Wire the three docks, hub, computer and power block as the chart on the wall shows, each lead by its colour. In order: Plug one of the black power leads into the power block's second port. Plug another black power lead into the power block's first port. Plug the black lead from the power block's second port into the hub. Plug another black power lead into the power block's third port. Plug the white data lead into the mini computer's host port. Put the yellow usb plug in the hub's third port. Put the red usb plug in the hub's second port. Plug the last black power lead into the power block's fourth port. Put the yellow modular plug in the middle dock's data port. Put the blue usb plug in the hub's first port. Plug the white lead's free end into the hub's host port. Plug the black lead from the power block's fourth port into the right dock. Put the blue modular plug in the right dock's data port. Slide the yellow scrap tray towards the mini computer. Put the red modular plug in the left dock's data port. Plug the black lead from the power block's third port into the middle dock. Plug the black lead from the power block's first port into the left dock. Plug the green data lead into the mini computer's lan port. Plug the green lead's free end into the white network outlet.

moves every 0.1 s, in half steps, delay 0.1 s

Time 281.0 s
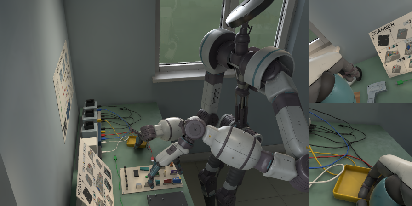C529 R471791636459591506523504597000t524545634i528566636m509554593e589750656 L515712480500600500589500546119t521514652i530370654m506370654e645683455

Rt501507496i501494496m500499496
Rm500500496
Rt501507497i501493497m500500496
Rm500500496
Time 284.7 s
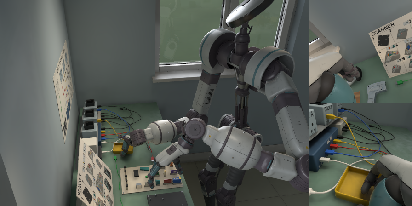C529 R450791619458591498502503600013t524534633i526581635m509554592e571748651 L515712480500600500589500546119t521514652i530370654m506370654e645683455

R500488500
R500464500
R508442499500492500500
R522434496500476500500e516504544
R540446495500460498500e534506575
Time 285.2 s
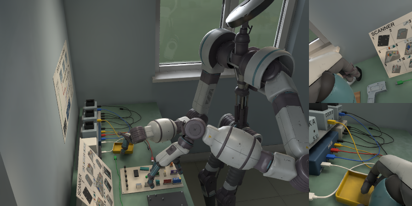C529 R451784619458591497500503600013t524535633i526581635m509555592e571748652 L515712480500600501589500546119t521514652i530370654m506370654e645683455

R550468495500448498500e548504597
R556488494500440500500e554498608
R557500491498438500500e552490619
R559504489498438500500e545482622
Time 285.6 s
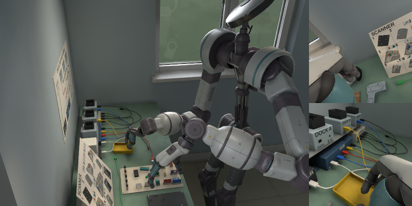C529 R460777617462591484468503595013t524535633i526581635m509555592e579749669 L515712480500600501589500546119t521514652i530370654m506370654e645683455

R557504490498438500500e535474624
R557506491498438500500e525466624
R557506491498438498500e515458623
R557508491498438498500e504450623
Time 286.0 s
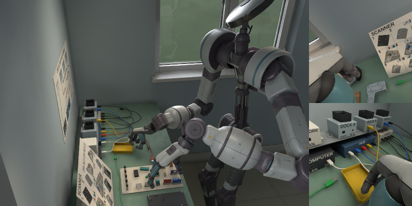C529 R472778614472591470431502572013t524535633i526581635m509555592e587744693 L515712480500600501589500546119t521513652i530370654m506370654e645683455

R559510489498438498500e492444621
R561514489498438498500e483438617
R563516488498440498500e473434609
R561522489496444499500e470436593
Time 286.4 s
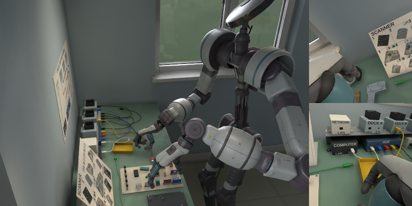C529 R485779612487592462407502537013t524535633i526581635m509555592e585734716 L515712480500600501589500546119t521513652i530370654m506370654e645683455

R559532491498454498500e475446572
R549536491498466498500
R539532493498476498500
R528526497498484498500
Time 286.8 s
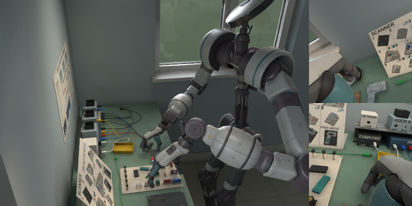C529 R497785609500592460400502505013t524535633i526581635m509555592e581723730 L515712480500600500589500546119t521514652i530370654m506370654e645683455

R512514498
hold
hold
hold
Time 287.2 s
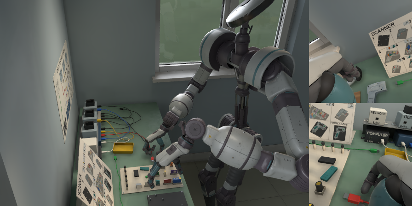C529 R501788608503591459400503498013t524535633i526581635m509555592e580722732 L515712480500600500589500546119t521514652i530370654m506370654e645683455

R495502497
R493506493500502500500
R488514488500504500500
R487520484500504500500
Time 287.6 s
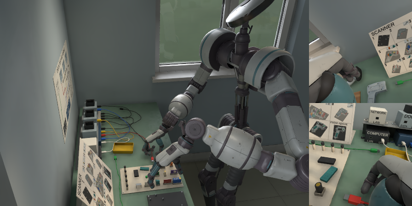C529 R500789608503591459400503499013t524535633i526581635m509555592e580723732 L515712480500600500589500546119t521514652i530370654m506370654e645683455

R491520483
R497520486
R501516492
R501514496
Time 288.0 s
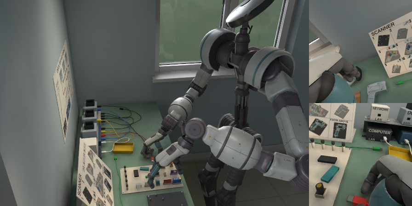C529 R498793605503591459400503501013t524535633i526581635m509555592e581726727 L515712480500600500589500546119t521514652i530370654m506370654e645683455

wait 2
Ri500501501
hold
Ri500499501
R500502500t500504500i500495500
R500504500
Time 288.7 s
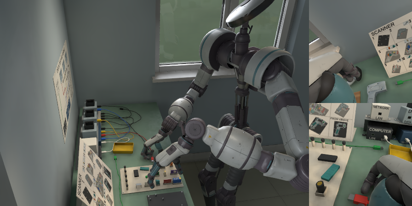C529 R498794604502591459400503501012t524535633i526581635m509555592e581727726 L515712480500600501589500546119t521514652i530370654m506370654e645683455

Ri501495500
Rt500502500i501496500
Ri501496501
R500502500t500502501i500496501
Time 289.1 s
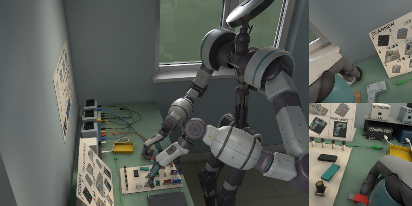C529 R498794604502591459400503501005t524539633i527575635m509555592e581727726 L515712480500600501589500546119t521514652i530370654m506370654e645683455

Rt500499500i499500500
Rt501505497i501495497m500500499
R500498500t501512494i502489493m500499496
R500488500t502516493i503485492
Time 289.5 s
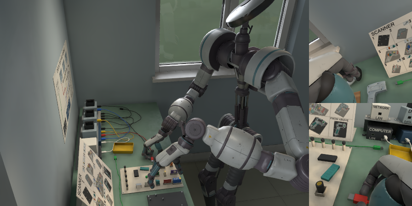C529 R498794604502591459400503501004t524540633i527573635m509555592e581727726 L515712480500600501589500546119t521513652i530370654m506370654e645683455

R500476500t501513494i502487493m500500496e489492508
R500470500t501511496i502489495m500500496
R500468500t500506498i501493497m500500496
R500470500t501506498m500500496
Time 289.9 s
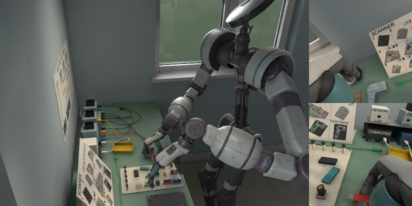C529 R498790605502591459400503501002t524541632i527573635m509554587e580726727 L515712480500600500589500546119t521514652i530370654m506370654e645683455

R500480500m500500496
Rm500500496
hold
R498500500m500501497
